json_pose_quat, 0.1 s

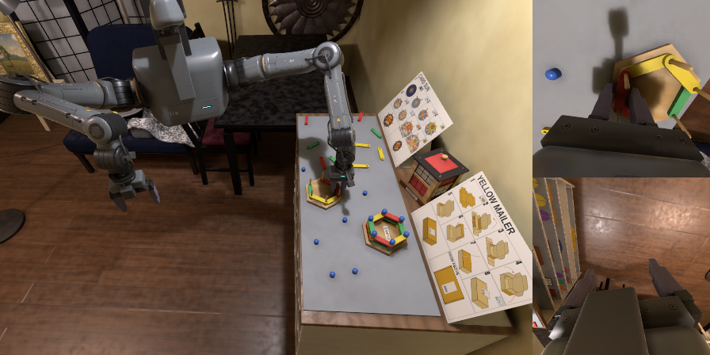R 463 -223 278, 0 0 -100, 0 -100 0, 94. L 444 522 45, 0 0 -100, -29 -96 0, 32. Base. Camera 1121 44 1011, -65 16 -75, 28 96 -4
{"right": {"position": [0.463, -0.223, 0.278], "rotation": [0.000, 1.000, 0.000, 0.000], "gripper": 0.094}, "left": {"position": [0.444, 0.522, 0.045], "rotation": [0.002, 0.989, -0.147, 0.003], "gripper": 0.032}, "base": [0.000, 0.000, 0.000]}

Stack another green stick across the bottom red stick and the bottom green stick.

{"left": {"position": [0.444, 0.522, 0.049]}}
